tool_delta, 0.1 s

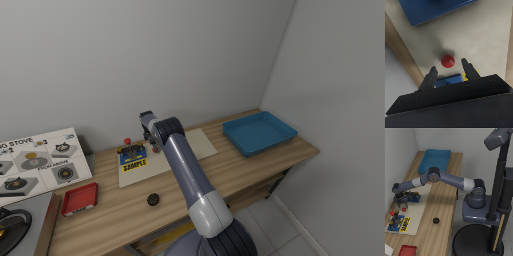R -246 691 636, 0 100 0, 40 0 -92, 62. Base. Camera 759, 0 65 76, 100 0 0

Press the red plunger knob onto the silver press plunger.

R499501500500500500500 B500500500
